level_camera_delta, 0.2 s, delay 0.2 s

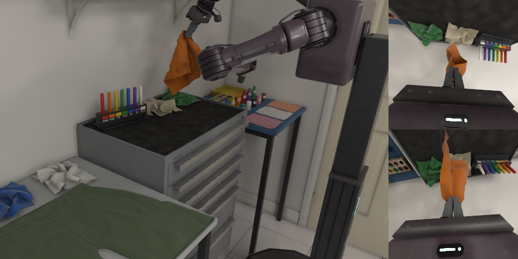R -10 219 1573, -42 86 28, -61 -4 -79, 2. L 73 358 1507, -74 47 48, -54 0 -84, 2. Base. Camera 1545, 3 39 92, 100 -7 0

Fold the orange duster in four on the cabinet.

R506510517501498499499 L509480475488519493498 B500500500
